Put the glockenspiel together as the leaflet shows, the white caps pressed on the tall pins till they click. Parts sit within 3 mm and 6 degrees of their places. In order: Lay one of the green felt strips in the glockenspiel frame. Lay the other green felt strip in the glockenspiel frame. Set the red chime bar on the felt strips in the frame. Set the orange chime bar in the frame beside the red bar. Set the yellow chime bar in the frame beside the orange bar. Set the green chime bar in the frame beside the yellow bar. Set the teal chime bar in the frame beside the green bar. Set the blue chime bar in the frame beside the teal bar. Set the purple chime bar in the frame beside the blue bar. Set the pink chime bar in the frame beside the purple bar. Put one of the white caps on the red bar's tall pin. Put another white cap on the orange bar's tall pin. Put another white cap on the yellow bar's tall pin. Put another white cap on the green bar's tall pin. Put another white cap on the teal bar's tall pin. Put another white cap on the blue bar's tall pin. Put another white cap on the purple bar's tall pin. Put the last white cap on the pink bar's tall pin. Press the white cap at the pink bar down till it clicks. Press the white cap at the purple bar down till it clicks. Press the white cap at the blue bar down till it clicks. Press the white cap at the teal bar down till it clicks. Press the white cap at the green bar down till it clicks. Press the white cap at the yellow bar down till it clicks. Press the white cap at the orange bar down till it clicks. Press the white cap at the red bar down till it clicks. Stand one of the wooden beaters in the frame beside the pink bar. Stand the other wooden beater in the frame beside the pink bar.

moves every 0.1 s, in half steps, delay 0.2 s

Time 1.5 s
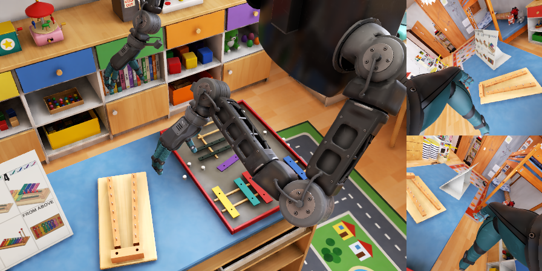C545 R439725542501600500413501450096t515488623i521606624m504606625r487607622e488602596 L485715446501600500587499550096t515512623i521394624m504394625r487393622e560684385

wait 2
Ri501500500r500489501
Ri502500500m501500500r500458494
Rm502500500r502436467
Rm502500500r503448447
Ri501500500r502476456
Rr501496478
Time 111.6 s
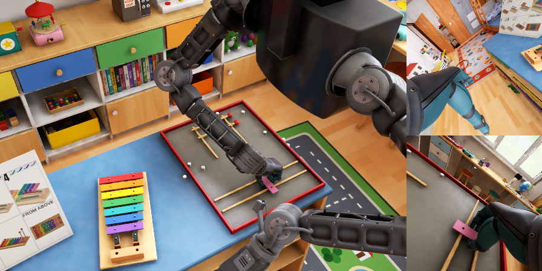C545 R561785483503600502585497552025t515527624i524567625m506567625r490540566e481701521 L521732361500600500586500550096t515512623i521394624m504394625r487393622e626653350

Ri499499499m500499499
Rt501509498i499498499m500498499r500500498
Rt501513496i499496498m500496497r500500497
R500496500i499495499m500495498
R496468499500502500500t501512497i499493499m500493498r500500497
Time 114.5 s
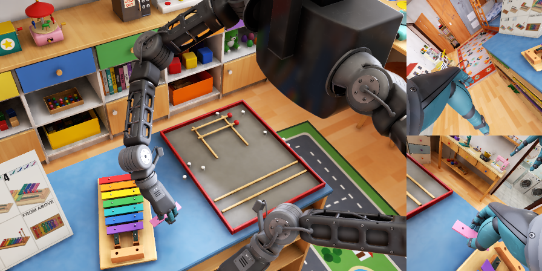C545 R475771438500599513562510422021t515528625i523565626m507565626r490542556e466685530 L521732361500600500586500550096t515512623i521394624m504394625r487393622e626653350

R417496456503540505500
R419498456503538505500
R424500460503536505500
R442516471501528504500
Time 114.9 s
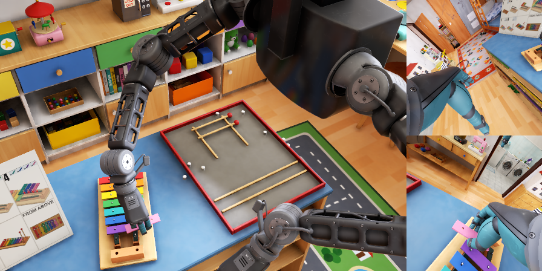C545 R458771429502599516537514408021t515528625i523565626m507565626r490542556e466684523 L521732361500600500586500550096t515512623i521394624m504394625r487393622e626653350

R463530483499518502500
R487528494
R497512497499502502500
hold
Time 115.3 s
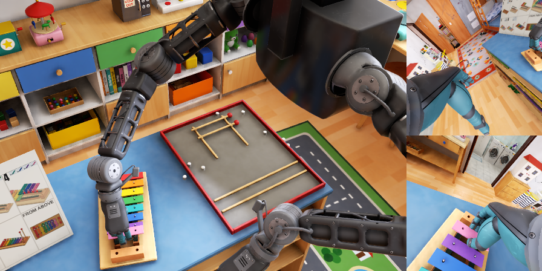C545 R447775424503599516520515403021t515528625i523565626m507565626r490542556e468685514 L521732361500600500586500550096t515512623i521394624m504394625r487393622e626653350

hold
hold
R501502498502500499500
R499504498503498497500
R499508496
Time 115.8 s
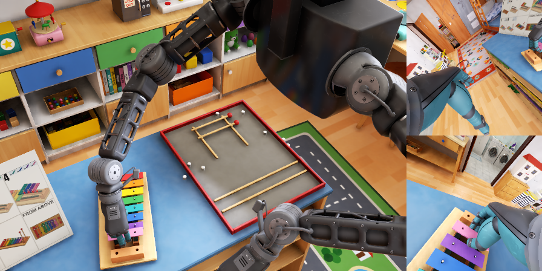C545 R447776424502599516519515403021t515528625i523565626m507565626r490542556e469685512 L521732361500600500586500550096t515512623i521394624m504394625r487393622e626653350

R500510500
R502512501
R500510500
R500510500
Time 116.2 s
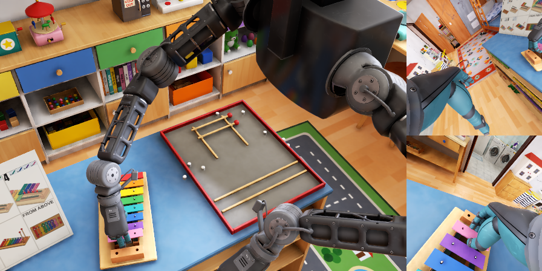C545 R447777423504598517521516404021t515528625i523565626m507565626r490542556e471686510 L521732361500600500586500550096t515512623i521394624m504394625r487393622e626653350

R499510502
hold
R500500500t500513497i500495499m499495498r500501500
hold
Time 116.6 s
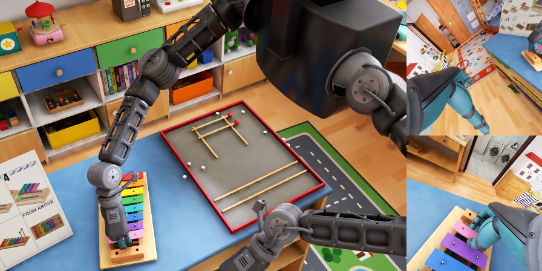C545 R447779423504598517521516403021t515528625i523564626m507564625r490542556e471687509 L521732361500600500586500550096t515512623i521394624m504394625r487393622e626653350

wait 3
R500500500
Rt500508498i500497499m500496499
Rt500502500i500499500m500499500
R500496500t500498500i500502500m500501500
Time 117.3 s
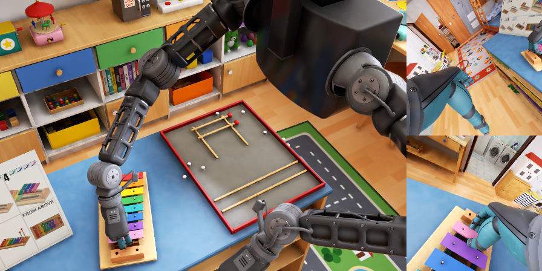C545 R447779423504598517521516403021t515528625i524565626m506564625r490543556e471687509 L521732361500600500586500550096t515512623i521394624m504394625r487393622e626653350

R500494500t500496500i500504500m500504500
R500484500i500504500
R503462503i500504500
R513446514500498500500i500501500r500498504
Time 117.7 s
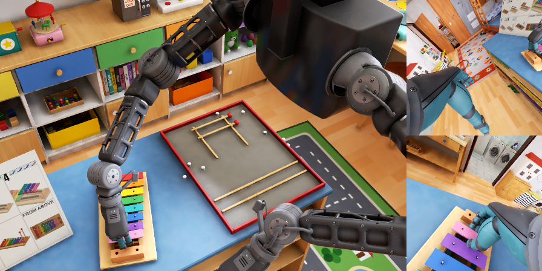C545 R447778423504598517521516403026t514526625i524567626m506566626r490543556e471686510 L521732361500600500586500550096t515512623i521394624m504394625r487393622e626653350

R532446536497496503500t501501500r500499505
R550458551495494505500r500499505
R550472551495496503500r500499506
R538482536496496501500e489486553
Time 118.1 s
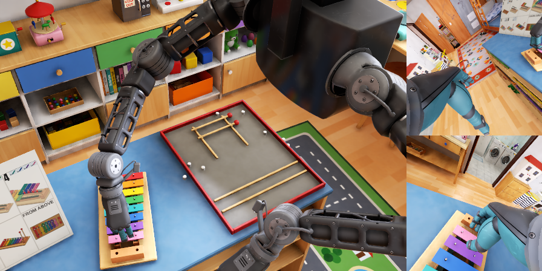C545 R450769426502599517522516404030t514524625i524570626m506569626r490541559e466683519 L521732361500600500586500550096t515512623i521394624m504394625r487393622e626653350

R518490516r500499504
hold
Ri500499500
hold
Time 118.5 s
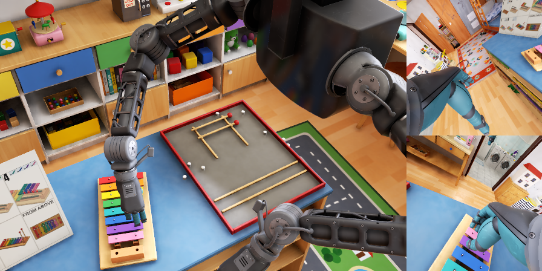C545 R457764434499599513524513404029t515525625i524569626m506569626r490540565e463680532 L521732361500600500586500550096t515512623i521394624m504394625r487393622e626653350

Ri499500500
Rt500495501i499507501m499495497
Rt500483502i497520502m499482482
Rt500470500i497531500m499475464
Rt500469497i495529497m500481455
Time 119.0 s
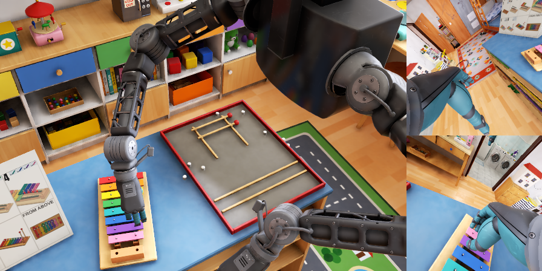C545 R458764434500599513524513404031t515523625i523572627m506566624r490540566e463680532 L521732361500600500586500550096t515512623i521394624m504394625r487393622e626653350

Rt500478496i494518496m501494471
Ri495507497m501499487
Rm501500495
Rm500500496
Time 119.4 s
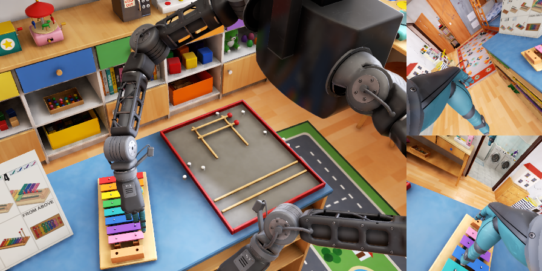C545 R458764434500599513524513404066t515492624i518603625m506543580r490540566e463680532 L521732361500600500586500550096t515512623i521394624m504394625r487393622e626653350

hold
hold
hold
R523502523499498502500t500515501i500490500
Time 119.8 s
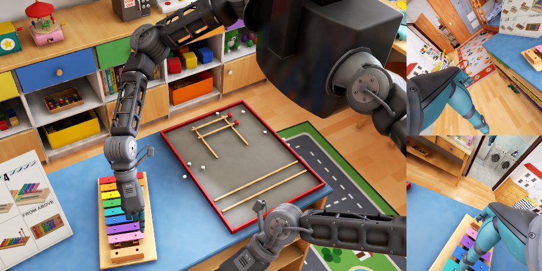C545 R458764434500599513524513404070t515488623i515601625m506544575r490540566e463680532 L521732361500600500586500550096t515512623i521394624m504394625r487393622e626653350

R549504549497496503500t500516501i500489500
R570508576495494503500t500515501
R577508582495494505500t500512500i500490499
R583508583495494505500t500514500i500488500
